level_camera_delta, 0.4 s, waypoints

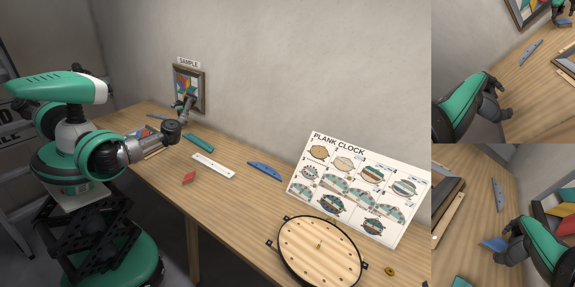R -200 716 1278, 0 100 0, -54 1 84, 32, tips 15 14 125, 15 79 125, 7 44 74, -10 40 66, -21 39 60. L -673 579 1326, 0 100 0, -64 0 -77, 28, tips 15 -17 124, 15 -77 126, 6 -43 74, -10 -40 66, -22 -39 59. Base. Camera 764, 1 57 82, 100 -2 0

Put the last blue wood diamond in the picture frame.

R499517500500501500492t500505500i500495500m500500500r500500499l500500500 L500500500500500500501t500499500m500500500r500500500l500500500
